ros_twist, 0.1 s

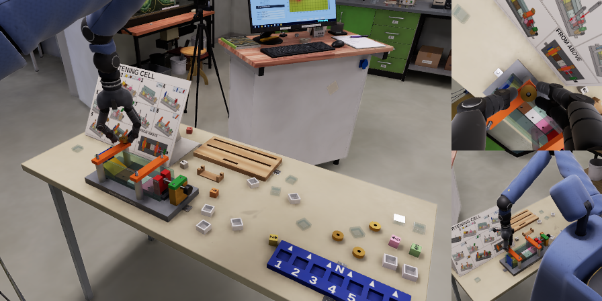R 628 -72 138, 1 -3 -100, 66 -75 3, 32, tips 0 -28 177, 15 27 178, -15 27 178. Base. Camera -103 -864 727, 75 40 -53, 48 -88 2

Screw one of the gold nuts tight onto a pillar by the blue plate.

twist: {linear: {x: -0.005, y: -0.002, z: -0.008}, angular: {x: 0.00, y: 0.00, z: 1.72}}
gripper: {position: 0.032}
thumb: {thumb_x: 0.000, thumb_y: 0.000, thumb_z: 0.000}
index: {index_x: 0.000, index_y: 0.000, index_z: 0.000}
middle: {middle_x: 0.000, middle_y: 0.000, middle_z: 0.000}
cmd_vel: {linear: {x: 0.000, y: 0.000}, angular: {z: 0.00}}
